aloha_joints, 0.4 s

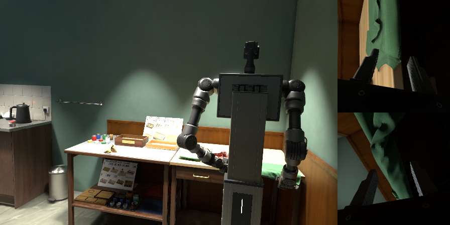R joints -39 -3 5 82 -3 30 99, 238 -273 798, 95 -5 -30, -28 20 -94, 55. L joints -25 16 -37 91 1 7 -93, 274 52 825, 71 -60 -37, -28 24 -93, 49. Torso joints 935. Base. Camera -1485 81 1423, 96 26 -12, 27 -96 3
[-0.442, 0.286, -0.647, 1.594, 0.014, 0.115, -1.621, 0.45, -0.689, -0.048, 0.083, 1.437, -0.051, 0.521, 1.736, 0.50, 0.935, 0.000, 0.000, 0.000]

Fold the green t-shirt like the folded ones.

[-0.441, 0.286, -0.647, 1.593, 0.014, 0.115, -1.621, 0.45, -0.616, -0.099, 0.191, 1.315, -0.099, 0.620, 1.974, 0.53, 0.935, 0.000, 0.000, 0.000]
